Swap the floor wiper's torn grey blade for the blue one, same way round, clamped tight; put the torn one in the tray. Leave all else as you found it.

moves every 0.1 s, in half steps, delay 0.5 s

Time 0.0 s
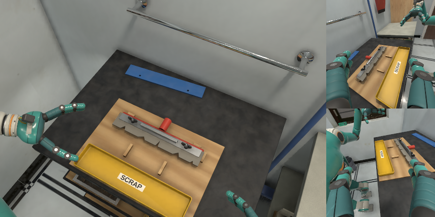C558 R532680281423541549556508582126t500425646i512574647m488574647e605705203 L436671337595531505498523403126t500575645i512426647m488426647e356716302

hold
R500494500 L500494500
R500482498e501476494 L500482498e512492510
R500466498502500500500e500456488 L500466498502500500500e519482514
R500452498e500444490 L500452498e519468514
R500446498e499442496 L500446498e513458514
R500448500e500446498 L500448500e510456510
R500456500e497452496 L500456500500500500500e509462504
R500460500502500500500e494456493 L500460498e508466500
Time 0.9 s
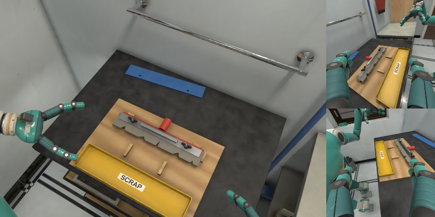C558 R532677281423541549556508582126t500425646i512574647m488574647e605703203 L436668337595531505498523403126t500575645i512426647m488426647e357715303

R498460498e494456493 L500460498e508464498
R500460498e494456493 L500460500e505460497
R500462500e493456493 L500462502e507462496
R500470502498500500500e492460491 L500470502e509468492
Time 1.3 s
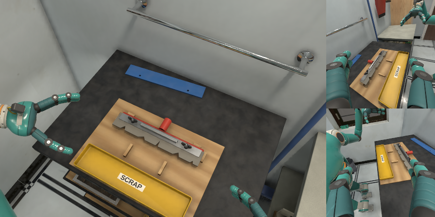C558 R532666280423541549556507582126t500425646i512574647m488574647e605690201 L436657337595531506498524403126t500575645i512426647m488426647e360706306

R503486504e489472488 L501486504498500500500e507478486
R503502504498500500500 L503502504
L503506504
hold
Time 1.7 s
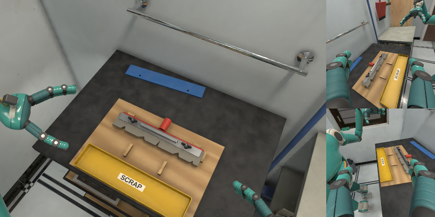C558 R532657280423541549556506582126t500425646i512574647m488574647e604681200 L436648336595530505498524403126t500575645i512426647m488426647e362698306

R500494500
R500496500500500500500
R500498500 B501501500
B503505499
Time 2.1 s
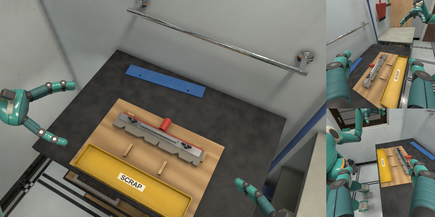C558 R532655281423541548556508582126t500425646i512574647m488574647e602675198 L436646337595531505498523403126t500575645i512426647m488426647e363693304

B507510499
L496500503 B511516498
B515522497
B518528496
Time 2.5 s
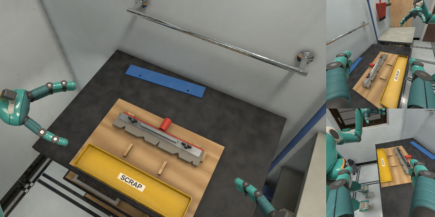C558 R532655281423541549556508582126t500425646i512574647m488574647e602675198 L436645337595530505498523403126t500575645i512426647m488426647e363694304

B520531496
B522534496
B523535496
B524536495
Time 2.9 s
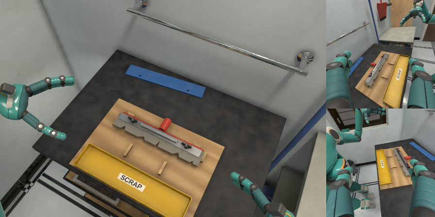C558 R530655286423541549557508582126t500425646i512574647m488574647e600675202 L434645342595531505497523403126t500575645i512426647m488426647e361694308

B523535495
B522533496
B520530496
B517526497
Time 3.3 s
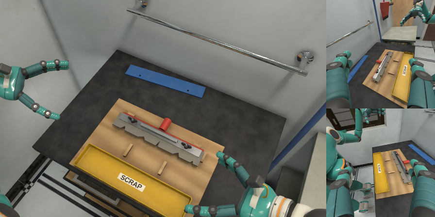C558 R522655299424541550558508581126t500425646i512574647m488574647e592675214 L427645357595531504496523403126t500575645i512426647m488426647e354694323

B514521497
B511516498
B507510498
hold
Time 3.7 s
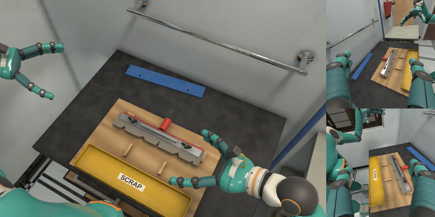C558 R514655314424541551559508581126t500425646i512574647m488574647e583675228 L420645373595530502495523403126t500575645i512426647m488426647e347694340

hold
hold
E492508
E473529
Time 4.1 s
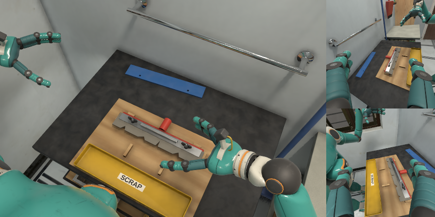C558 R510655323425541551559508580126t500425646i512574647m488574647e577675237 L416645382595530501494523403126t500575645i512426647m488426647e342694351

E452553
E442564
E453551
hold
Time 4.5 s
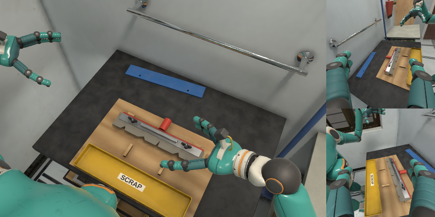C558 R510654322425541552559508580126t500425646i512574647m488574647e577675237 L417645382595530501494523403126t500575645i512426647m488426647e342694352

hold
hold
hold
hold
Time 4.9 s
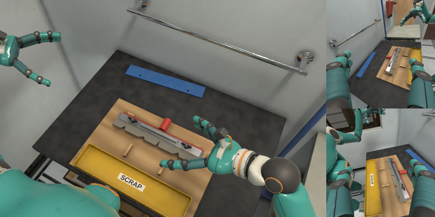C558 R510654323425541552559508580126t500425646i512574647m488574647e577675237 L416645383595530501494523403126t500575645i512426647m488426647e342694352

hold
R501512506497500490500t500501500i500499500m500499500 L513510507503500505500t500498500i500502500m500502500
R503526514495500478500t500510500i500490500m500490500 L527520517506500511500t500490500i500510500m500510500
R505532518494500472500t500512500i500488500m500488500 L544530526509502516500t500488500i500512500m500512500
R506534519494500472500t500511500i500489500m500489500 L557538533509502520500t500489500i500511500m500511500
R506534519494500472500t500508499i500490499m500490499 L563542536511500524500t500492500i500511500m500511500
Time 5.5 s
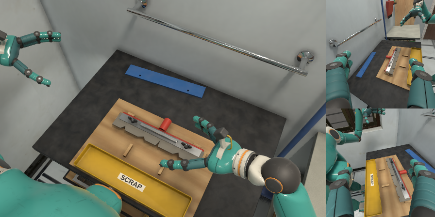C558 R510654323425541552559508580126t500425646i512574647m488574647e577675237 L416645383595530501494523403126t500575645i512426647m488426647e342694352

R503534519494502472500t500506500i500489500m500489500 L566544537513500525500t500494500i500511500m500511500
R503534519493502470500t500506500i500489500m500489500 L566546537513500525500t500494500i500511500m500511500
R505534518493500470500t500506500i500488500m500488500 L567546539513500525500t500494500i500511500m500511500
R505534518493500470500t500507500i500489500m500489500 L567546539513500525500t500493500i500511500m500511500
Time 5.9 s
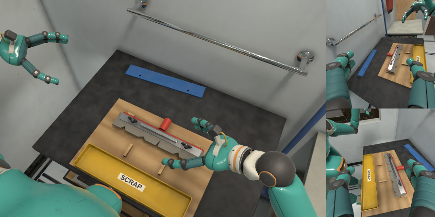C558 R511659325431552550560503580115t500433646i512565647m488565647e578670240 L422649386593537502492526404115t500567646i512435647m488435647e343692354

R503536519494502472500t500508500i500489500m500489500 L567546539513500525500t500493500i500511500m500511500
R503536519494500472500t500508500i500489500m500489500 L567546539513500525500t500492500i500511500m500511500
R503536519493500470500t500509500i500495500m500495500 L568548538513500525500t500491500i500512500m500512500e561484537
R504534520493500470500t500509500i500495500m500495500 L567548536513500525500t500491500i500512500m500512500e569490535
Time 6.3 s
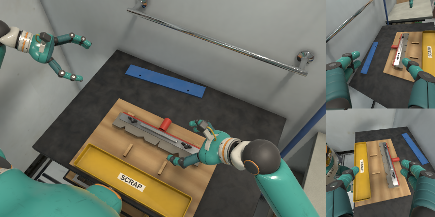C558 R512667329444568547560494580093t500442646i512553647m488553647e579663246 L436659394585553505485532406093t500558646i512448647m488448647e347685361

R503534519493500470500t500509500 L566550535513502525500t500491500i500512500m500512500
R503534519494502472500t500505500i500499500m500499500 L565550533513502525500t500491500i500512500m500512500
R502534517494502472500t500507499i500492499m500492499 L565552533513500525500t500489500i500506500m500506500
R502532517494500472500t500503500i500499500m500499500 L565554531512500523500t500488500i500505500m500505500
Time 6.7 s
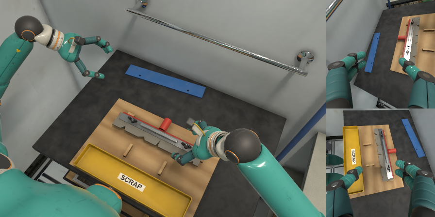C558 R513675333460581543558485580072t500451646i512540647m488540647e578660255 L450670402574567510478538410072t500550646i512460647m488460647e356678369

R502532517493500470500t500507499i500495499m500495499 L564556529511500521500t500487500
R502532517492500473500t500501500i500502500m500502500 L563558528511500521500t500496499i500505499m500505499
R503534519489500476500i500502500m500502500 L563558528512500523500t500488496i500510497m500510497
R505542522482500487500 L562560526512502523500t500496499i500502499m500502499
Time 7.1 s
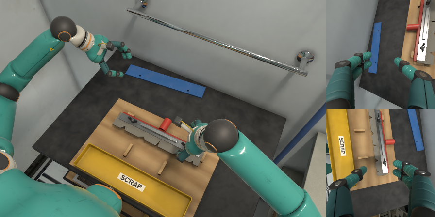C558 R514683337480590538554477581058t500461646i512536647m488536647e576659267 L463681410561578516470541414048t500539646i512474647m488474647e371676376

R507548526475500500500 L562560526511502521500i500497501m500497501
R507548526471500505500 L559558525511500521500
R506544524471500505500 L556554524512500518500t500501501e580502489
R504536520473500505500e480500531 L544542517510500515500i500499500m500499500e566504487
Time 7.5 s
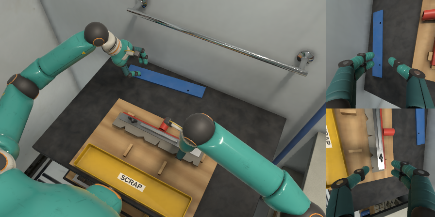C558 R515690341499594533548471583049t500466645i512532646m488532646e572658278 L477693417547585522462542418030t500526646i512479647m488479647e387675379

R504530516478500505500e486486524 L529530512507500512500
R502518512488500502500e491488514 L515514508
R501510506 L508508502
L503504501
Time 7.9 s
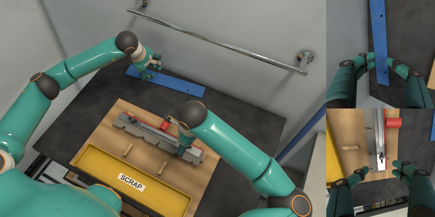C558 R517700346503599516547484587052t500465645i512534646m488534646e567661286 L490706423533590529455542421024t500522645i512480647m488480647e404674379

hold
hold
hold
hold
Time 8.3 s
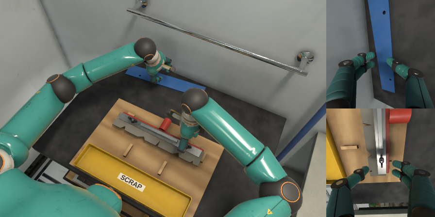C558 R517707349500600500547500588052t500465645i512534646m488534646e564660291 L497713426525591534451542424026t500522645i512479647m488479647e415674377

hold
R501500502
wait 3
L507516512
L514532522
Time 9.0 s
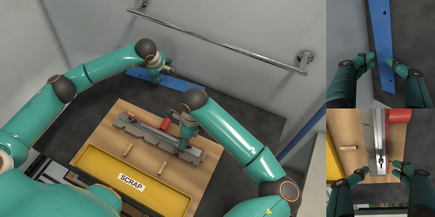C558 R517707349500600500547500588052t500465645i512534646m488534646e564661291 L497713426525591534451542424026t500522645i512479647m488479647e415674377

L517540523
L512534518
L507526512
L504520507
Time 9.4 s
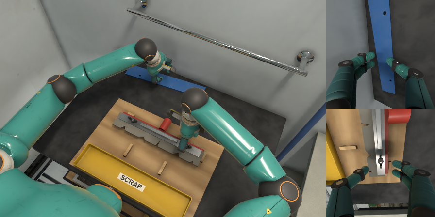C558 R518707349500600500548500588052t500465645i512534646m488534646e564661291 L497713427525591534451542424026t500522645i512479647m488479647e415674377

L502518504
L499516498
L491514487
L485512476498500501500
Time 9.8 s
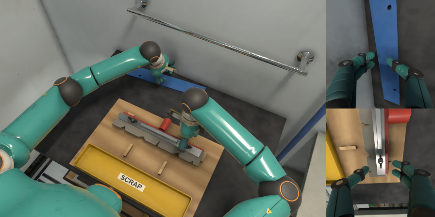C558 R518707349500600500548500588052t500465645i512534646m488534646e564661292 L500721431525591534451542424026t500522645i512479647m488479647e421675375

L482508467496498502500t500506502
L480506463t500508503
L477506462496498500500t500510503
L478506464t500511503e469522501
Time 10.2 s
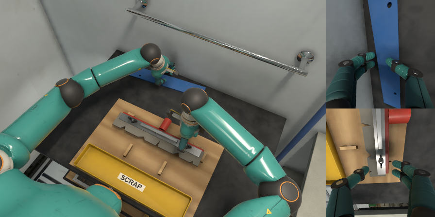C558 R517707349500600500547500588052t500465645i512534646m488534646e564660291 L500723431525591534451542424023t500519644i512479647m488479647e422676375

L479500466t500503501
L481502465496498502500
L481502465
L481502465496498500500
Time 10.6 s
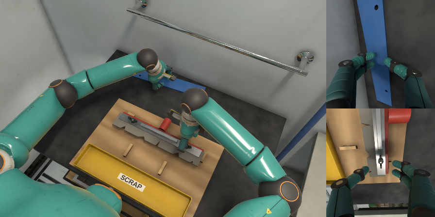C558 R518707349500600500548500588052t500465645i512534646m488534646e564661291 L497724424524591533451541423023t500519645i512479647m488479647e415679376

L479502466
L483502468496500502500
L490502481
Lt500502500
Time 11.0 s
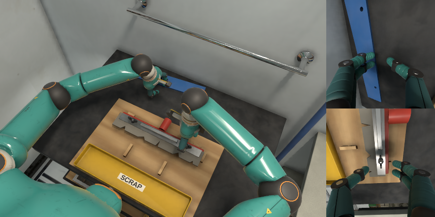C558 R517707349500600500548500588052t500465645i512534646m488534646e564661292 L492725417524592531452539421026t500522646i512479647m488479647e409682376

hold
hold
L502486508499498498500t500511500i500492500m500492500
L506472515501494497500t500522500i500483500m500483500
